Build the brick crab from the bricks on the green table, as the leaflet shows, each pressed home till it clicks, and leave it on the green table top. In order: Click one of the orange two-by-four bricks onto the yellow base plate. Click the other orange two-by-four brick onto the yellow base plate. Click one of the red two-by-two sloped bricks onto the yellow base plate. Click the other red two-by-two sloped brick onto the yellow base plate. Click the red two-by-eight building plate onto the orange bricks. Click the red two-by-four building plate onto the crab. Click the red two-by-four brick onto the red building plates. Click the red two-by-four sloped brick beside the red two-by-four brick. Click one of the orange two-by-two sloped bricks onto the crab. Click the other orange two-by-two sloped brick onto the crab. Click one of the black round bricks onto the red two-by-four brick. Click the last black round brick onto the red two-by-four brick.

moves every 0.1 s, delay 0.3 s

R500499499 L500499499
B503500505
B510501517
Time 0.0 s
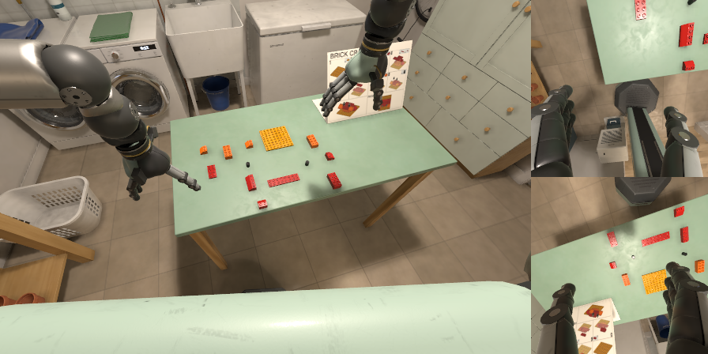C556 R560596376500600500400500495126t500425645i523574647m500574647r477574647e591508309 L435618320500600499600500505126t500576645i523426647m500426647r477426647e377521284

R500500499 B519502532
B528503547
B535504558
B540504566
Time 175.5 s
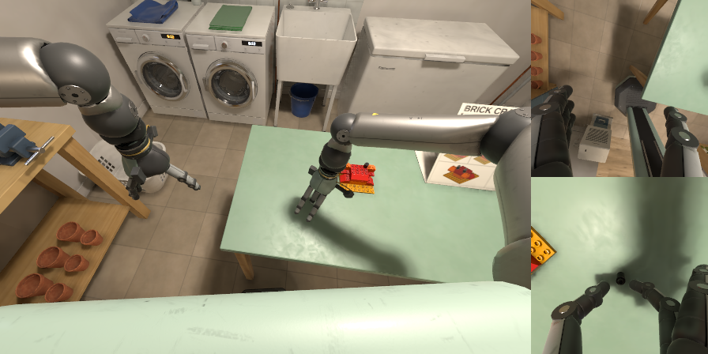C556 R548668342501600500438500422027t500477645i523601631m500521647r477602629e605564312 L435618320500600499600500505126t500576645i523426647m500426647r477426647e377521283

Rt500505500m500495500
Rt500505500m500495500
Rt500505500m500495500
Rt500502499i500502498m500496498
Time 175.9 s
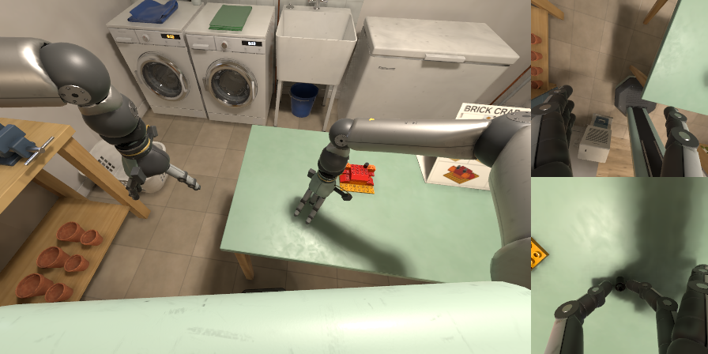C556 R547672342501600500438500422018t500481645i523600631m500517647r477602629e605566312 L435618320500600499600500505126t500576645i523426647m500426647r477426647e377521283

Rt500506497i500500499m500489495r500497503
Rt500510495i500497502m500482491r500494505
Rt500512495i500494504m500481491
Rt500512495i500495504r500494505
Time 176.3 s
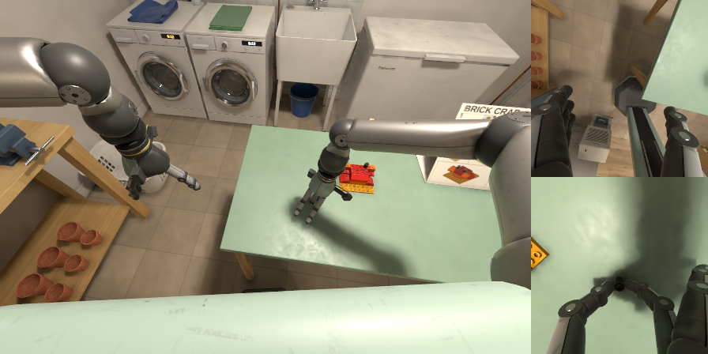C556 R548671342501600500438500422012t500484645i523600631m500514647r477602629e605566312 L435618320500600499600500505126t500576645i523426647m500426647r477426647e377521283

Ri500496503r500494505
R500498499r500493505
R500494499i500499501r500493505
R501487500r500493504
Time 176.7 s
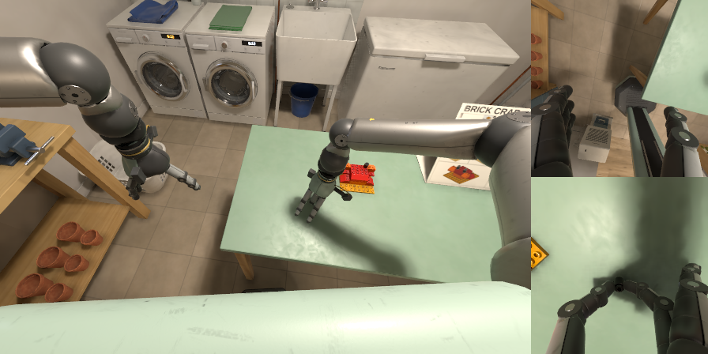C556 R548672342501600500438500422010t500485644i523591638m500513646r477597634e605566312 L435618320500600499600500505126t500576645i523426647m500426647r477426647e377521283

R504477503500501501500r500493504
R509470507500503501500
R520469515500505500500i500499500r500494503e510479496
R530470523500506499500
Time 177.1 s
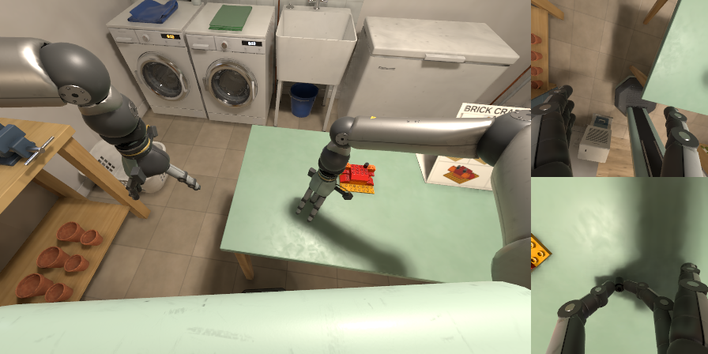C556 R548669342501600500438500422010t500485644i523589640m500513646r477589640e605564312 L435618320500600499600500505126t500576645i523426647m500426647r477426647e377521283

R536476530500506499500i500498501r500495502
R538483532500506500500i500495503r500495502
R539489533500507500500
R540492534500507500500e497488504
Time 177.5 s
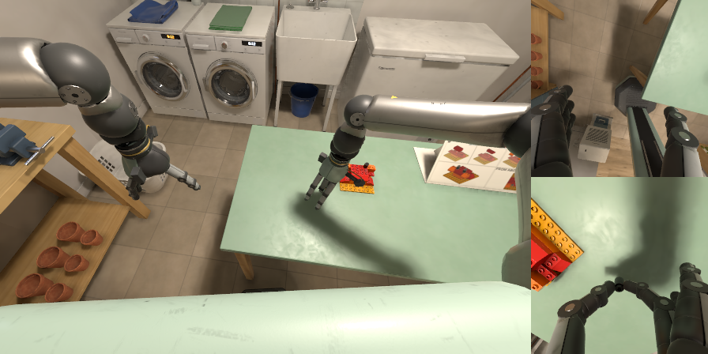C556 R555656349500600500433500426010t500485644i523588640m500513646r477582643e610556310 L435618320500600499600500505126t500576645i523426647m500426647r477426647e377521284

R538497531500506500500e493488506
R535500529501506499500
R528505522500506499500
R519508515500505499500
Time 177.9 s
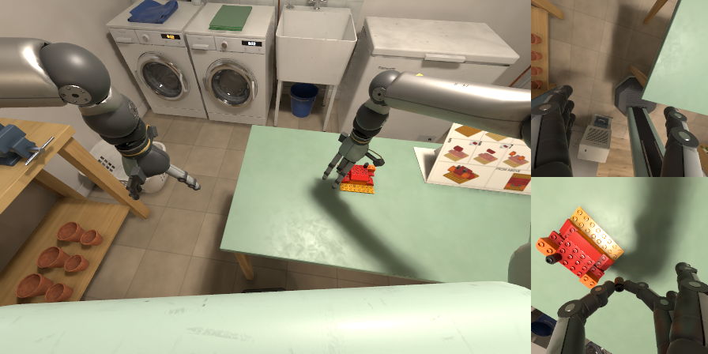C556 R572651363500600499426499433010t500485644i523584643m500513646r477578645e612552309 L435618320500600499600500505126t500576645i523426647m500426647r477426647e377521283

R510508507
R502507501501501500500
R500503499501501500500
hold
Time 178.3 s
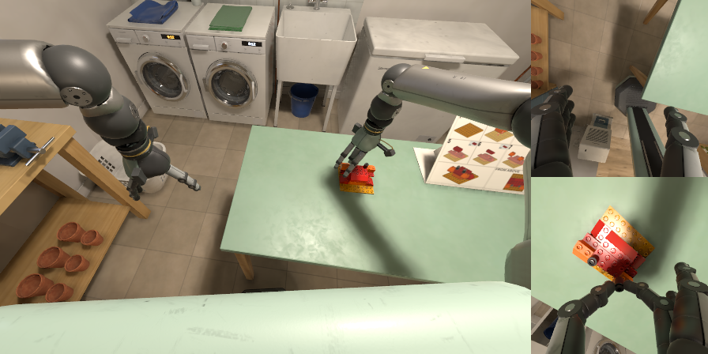C556 R584654374500600499420500439010t500485644i523583643m500513646r477577645e609553311 L435619320500600499600500505126t500576645i523426647m500426647r477426647e377521284

hold
hold
hold
R499502497
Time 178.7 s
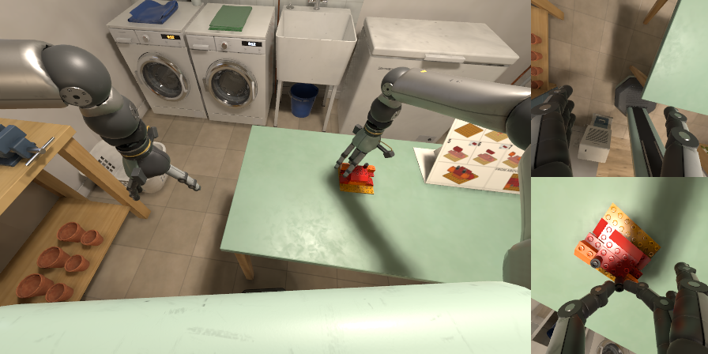C556 R585656375500600500420500440010t500485644i523583643m500513646r477577645e608554311 L435618320500600499600500505126t500576645i523426647m500426647r477426647e377521284

R499504496500500501500
R499504497
R500503498
R500502498
hold
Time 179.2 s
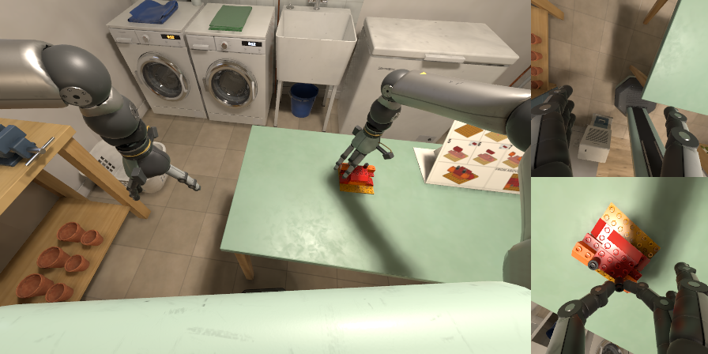C556 R585657374500600500420500441010t500485644i523583643m500513646r477577645e609554311 L435618320500600499600500505126t500576645i523426647m500426647r477426647e377521284

hold
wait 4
R500501499
R500502499499500501500
R499503499
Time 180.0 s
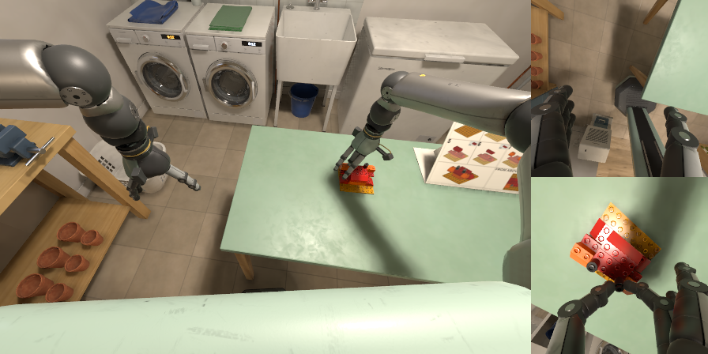C556 R585658374500600500420500440010t500485644i523583643m500513646r477577645e609555311 L435618320500600499600500505126t500576645i523426647m500426647r477426647e377521284

R499504499
R500505499
R500506499
hold
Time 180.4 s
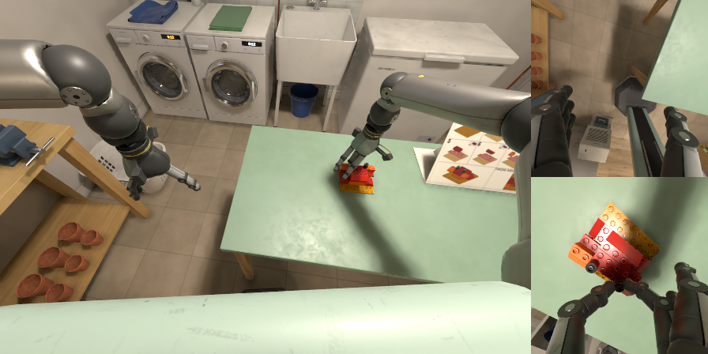C556 R585659374499600499420498441010t500485644i523583643m500513646r477577645e608556312 L435618320500600499600500505126t500576645i523426647m500426647r477426647e377521284

hold
hold
R499503499
R499502499
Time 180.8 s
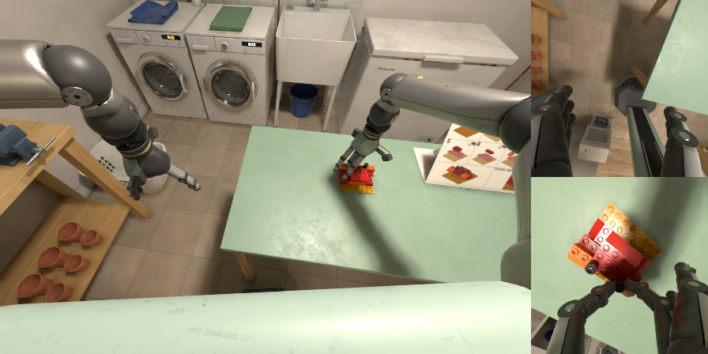C556 R585659374499600499420498441009t500486644i523583643m500513646r477577645e608556312 L435619320500600499600500505126t500576645i523426647m500426647r477426647e377521284

hold
hold
hold
hold
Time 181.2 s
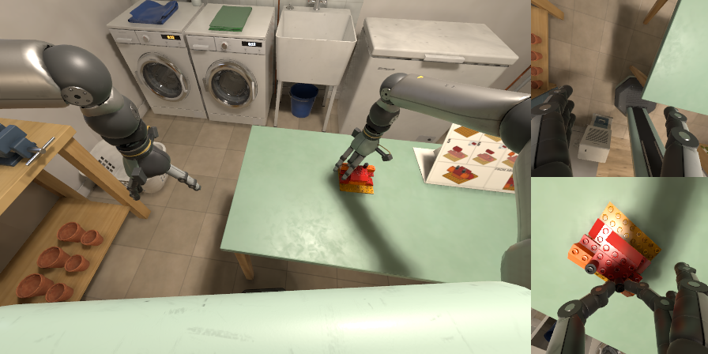C556 R585659374499600499420498441009t500486644i523583643m500513646r477577645e608556312 L435619320500600499600500505126t500576645i523426647m500426647r477426647e377521284

hold
R499501500
hold
R500500499
R501499498
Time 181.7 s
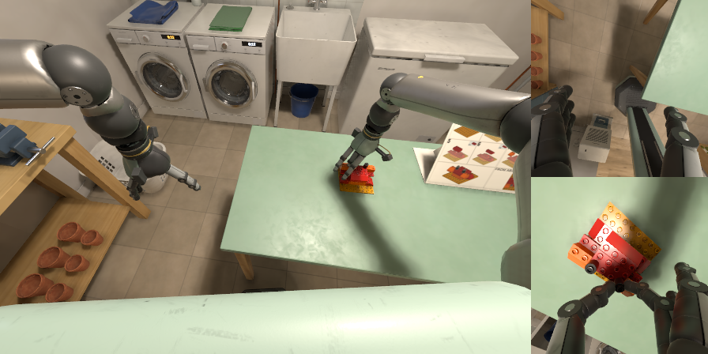C556 R585659374499600499420498441009t500486644i523583643m500513646r477577645e608556312 L435618320500600499600500505126t500576645i523426647m500426647r477426647e377521284

R501500498
hold
R500499497
hold
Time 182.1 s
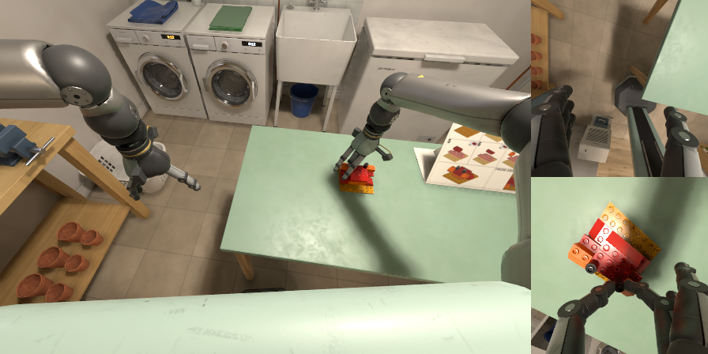C556 R585659374499600499420498440010t500485644i523583643m500513646r477577645e608556312 L435618320500600499600500505126t500576645i523426647m500426647r477426647e377521284

R501501498
R501502499
R501502499
R500503499
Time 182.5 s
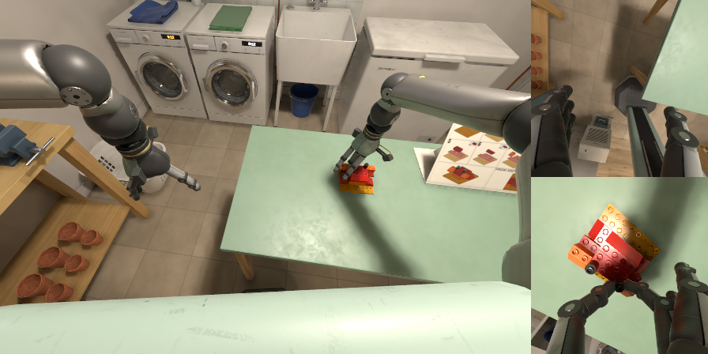C556 R585659373499600499420498440010t500485644i523583643m500513646r477577645e609556311 L435618320500600499600500505126t500576645i523426647m500426647r477426647e377521284

R501502499
R500500499
R499501500
R499501500
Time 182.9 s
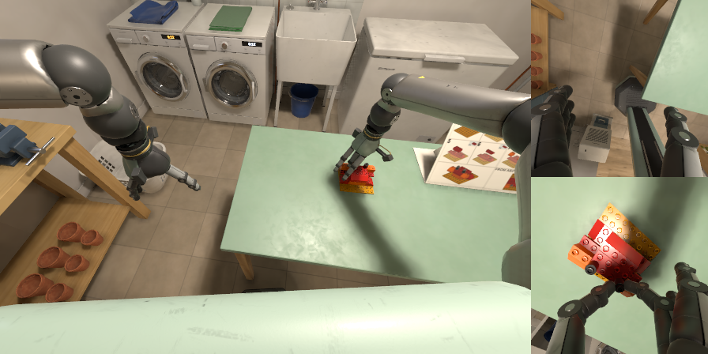C556 R585659374499600499420498440010t500486644i523583643m500513646r477577645e609556311 L435618320500600499600500505126t500576645i523426647m500426647r477426647e377521284

R499499500
R499500500
R499500501
R499499501
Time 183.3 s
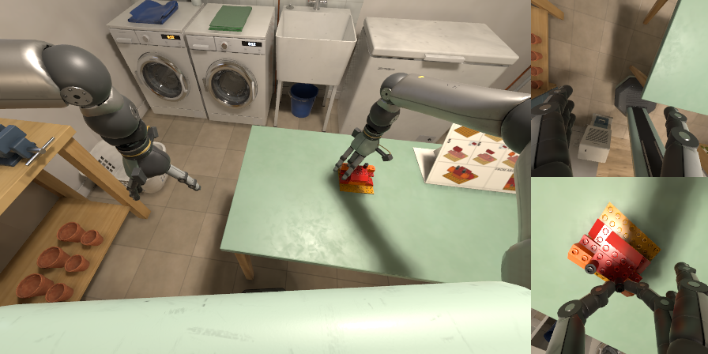C556 R585659374499600499420498441010t500485644i523583643m500513646r477577645e608556312 L435618320500600499600500505126t500576645i523426647m500426647r477426647e377521284

R500500500
R500501499
R500502498
hold
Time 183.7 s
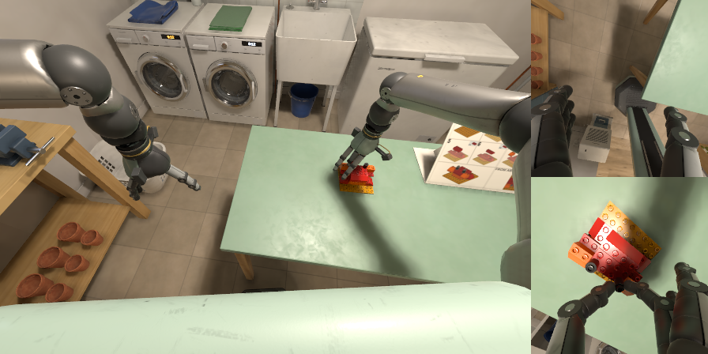C556 R585659374499600499420498441010t500485644i523583643m500513646r477577645e608556312 L435618320500600499600500505126t500576645i523426647m500426647r477426647e377521284

R500502499
hold
R500502499
R500502499
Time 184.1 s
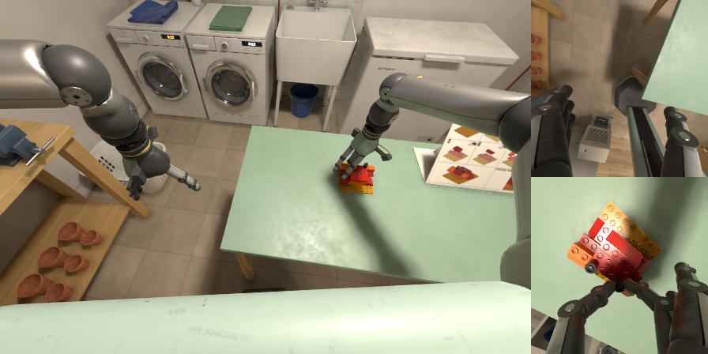C556 R585659374499600499420498441010t500485644i523583643m500513646r477577645e608556312 L435618320500600499600500505126t500576645i523426647m500426647r477426647e377521284

R500503499
R500503499
R500504499
R500505498
